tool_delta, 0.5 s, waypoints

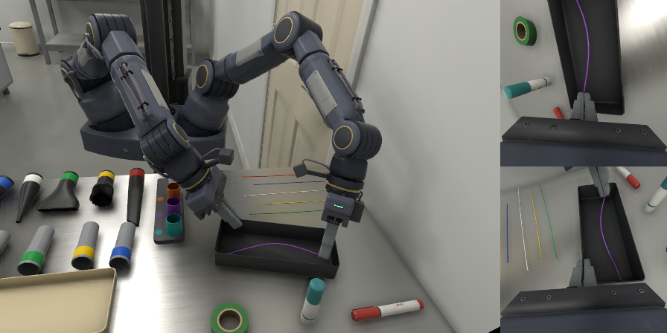R 3 493 523, 62 78 -5, -8 0 -100, 2. L 182 486 444, -16 91 -39, 32 42 85, 1. Camera 528, 4 56 83, 100 -7 0

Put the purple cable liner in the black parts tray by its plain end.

R500500500500500500498 L500506516500492485503
